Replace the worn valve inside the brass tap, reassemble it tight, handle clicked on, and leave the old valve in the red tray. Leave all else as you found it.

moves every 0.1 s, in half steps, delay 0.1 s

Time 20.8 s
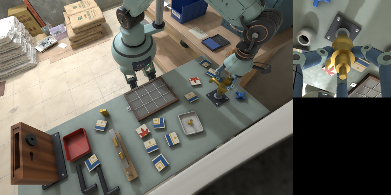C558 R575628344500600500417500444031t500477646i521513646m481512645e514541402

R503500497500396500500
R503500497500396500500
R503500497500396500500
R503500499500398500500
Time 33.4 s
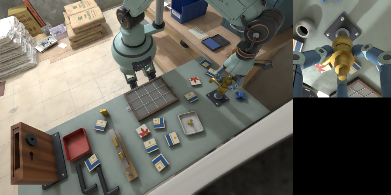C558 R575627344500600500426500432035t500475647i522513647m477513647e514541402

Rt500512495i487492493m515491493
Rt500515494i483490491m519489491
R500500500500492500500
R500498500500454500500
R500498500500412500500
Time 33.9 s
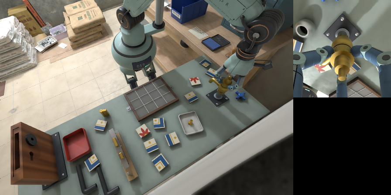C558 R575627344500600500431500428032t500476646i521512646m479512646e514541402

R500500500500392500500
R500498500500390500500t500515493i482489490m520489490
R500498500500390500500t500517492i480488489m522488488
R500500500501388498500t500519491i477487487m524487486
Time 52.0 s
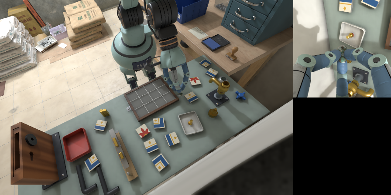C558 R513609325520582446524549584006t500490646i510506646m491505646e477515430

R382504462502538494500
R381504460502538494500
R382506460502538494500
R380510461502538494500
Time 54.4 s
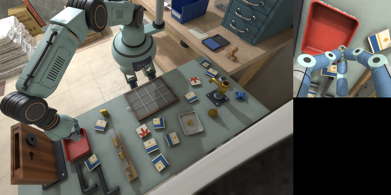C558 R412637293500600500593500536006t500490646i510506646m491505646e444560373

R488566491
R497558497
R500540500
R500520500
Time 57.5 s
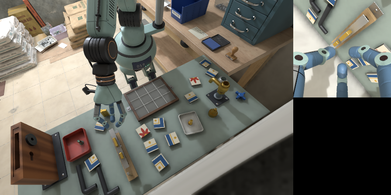C558 R460617299497582443572542555026t500479646i518510646m482511646e470522409

R622498518501474503500
R622502518502474501500
R620508517504472500500
R620512517508472501500
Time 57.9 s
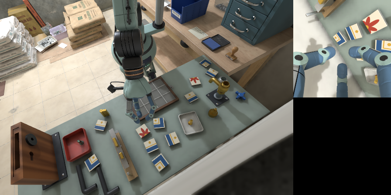C558 R487617303507582443559543568026t500479646i518510646m482511646e476521412

R618518516521474506500
R619522514537476510500
R619530510551476513500
R615540509557478518500
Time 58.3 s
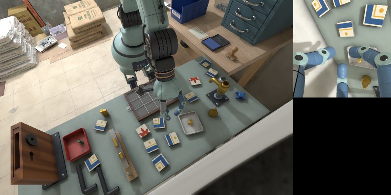C558 R513621307511592463542530586026t500479646i518510646m482511646e483524407

R601556510551480518500
R589570509541482516500
R557570507524488509500
R526562504511492504500
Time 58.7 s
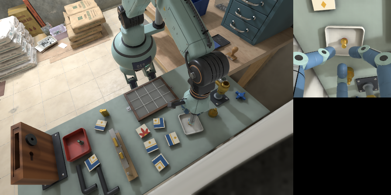C558 R534634310501600497527503596026t500479646i518510646m482511646e497543388

R507538503
R502514501
hold
hold
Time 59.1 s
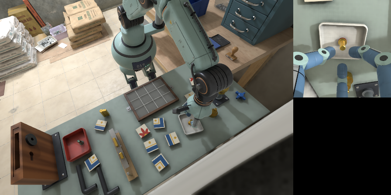C558 R536641310500600500525500597026t500479646i518510646m482511646e500550384

R498524499
R500546500
R500548500
R500536500
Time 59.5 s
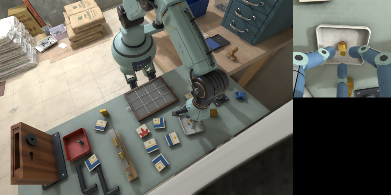C558 R536649310500600500525500597026t500479646i518510646m482511646e501552382

R500518500
hold
R500500500
hold
Rt500505500i497498500m504497500
hold
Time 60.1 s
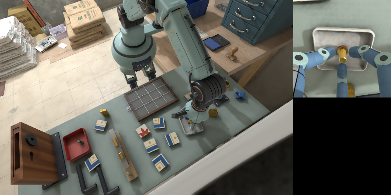C558 R536651310500600500525500597026t500479646i518510646m482511646e501553382

Rt500505500i496498500
Rt500505500i496498500m504498500
Rt500505500i496498500m504498500
Rt500505500i496498500m504498500
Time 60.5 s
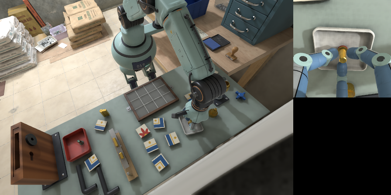C558 R536651310500600500525500597014t500486647i514508646m486508647e501553382

Rt500505500i496498500m505498500
Rt500500499i501500500m505498500
Rt500503498i496497498m504498498
Rt500509495i488493493m511493493
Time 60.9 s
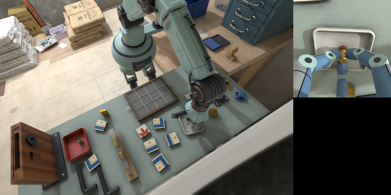C558 R536651310500600500525500597009t500489647i512507647m489506647e501553382

Rt500512494i484491491m513492491
hold
R500496500
R500480500
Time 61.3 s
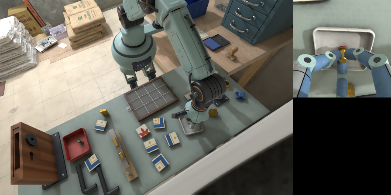C558 R536651310500600500525500597007t500490646i511506646m491505646e501553382

R502456501498498499500
R506424507491490494500
R515402517484478492500
R532394534476470491500
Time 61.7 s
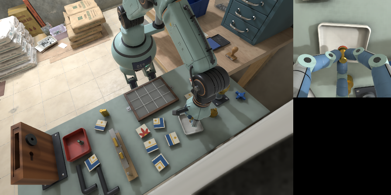C558 R537639311503600495520504598007t500490646i511506646m491505646e499543389

R550404548476464491500
R570418562484458496500
R582438571495456502500
R589458576502456505500
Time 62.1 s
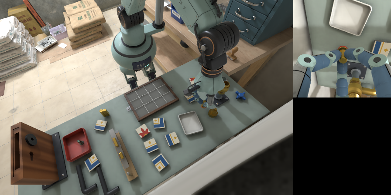C558 R547621320510598483496518598007t500490646i511506646m491505646e497533401

R592474577509458510500t500512494i484491490m514491491
R591492574518462515500t500513493i482490488m516490489
R585508568522468520500t500512494i484491490m514492491
R561522548518480514500t500513493i482490488m516491489
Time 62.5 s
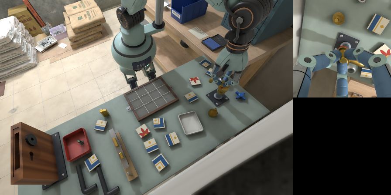C558 R566615337507599491465511593006t500490646i511506646m491505646e505533405

R533528526510490506500t500515492i480489487m518489487
R510518513t500512493i483490489m515491489
R503506503500498500500t500510495i486492491m512493492
hold
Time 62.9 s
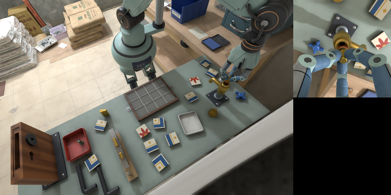C558 R575619344500600500455500589006t500490646i511506646m491505646e513540403

hold
R499512497
R500522496
R501526498
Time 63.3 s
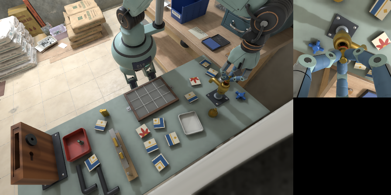C558 R575621344500600500455500589006t500490646i511506646m491505646e514541402

R500522500
R500520500
R500518500
R500512500
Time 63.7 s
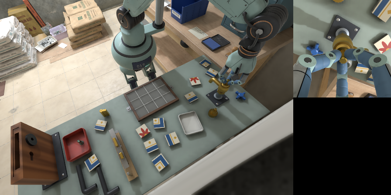C558 R575625343500600500455500589006t500490646i511506646m491505646e514541402

hold
hold
R500500500t501507496i489493494m510494494
R500498500t500503499i496498498m503498498
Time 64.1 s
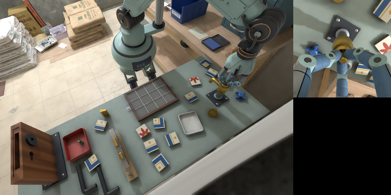C558 R575627344500600500455500589007t500490646i511507646m490505646e514542402

Rt500499500i501501500m499501500
R500494500t500497500i503502500m497502500
R500478500t500495500i504502500m496502500
R498460495500504500500t500481500i515508500m485508500
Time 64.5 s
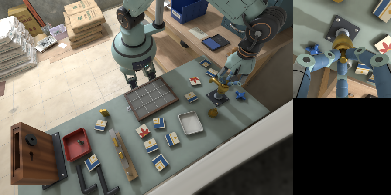C558 R575625343500600500455500589013t500487646i514508646m488507646e514541402

R488460476500518500500t500480500i515508500m484509500
R474476451500538500500t500485500
R462504427500562500500
R453532413500582500500
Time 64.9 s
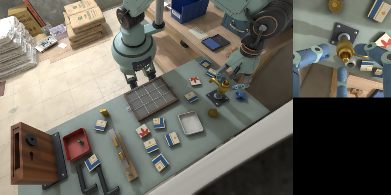C558 R571619336500600500474500597047t500468646i527516646m473515646e513542400

R459564424500586500500
R470584445499582502500
R484580470497558501500
R494562489498534499500
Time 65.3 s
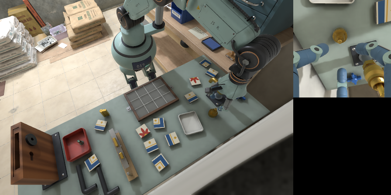C558 R563633322500600501534500594049t500467646i529516646m472516646e512551390

R498534499500514500500
R500510500500504500500
hold
hold
hold
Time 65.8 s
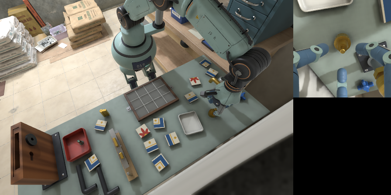C558 R563639321500600500544500590049t500467646i529516646m472516646e513554388

hold
R502522501
R502546501
R502560501
R502558501
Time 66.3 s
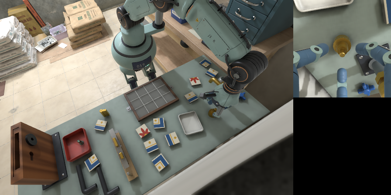C558 R563644321500600501543500590049t500467646i529516646m472516646e514556387

R500548500
R500534500
R499516502
hold
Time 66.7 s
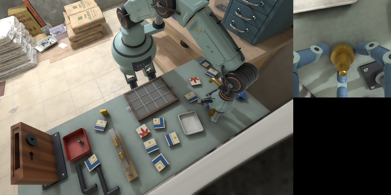C558 R563655321500600500543500590049t500467646i529516646m472516646e515559385

hold
hold
Rt500505500i496498500m504498500
hold
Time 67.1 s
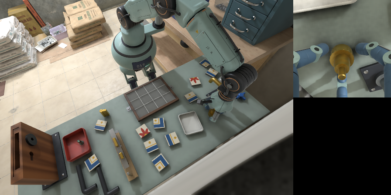C558 R563655321500600500543500590049t500467646i529516646m472516646e515559385

Rt500505500
Rt500505500i496498500m503498500
Rt500505500i496498500m503498500
Rt500505500m503498500
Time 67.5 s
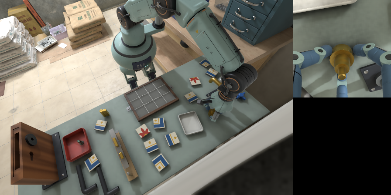C558 R563655321500600500543500590038t500474647i524514646m476514646e515559385

Rt500499500i496498500m504498500
Rt500501500i499499500m501500500
Rt500508497i490494496m509495496
Rt500517493i482489491m518490491
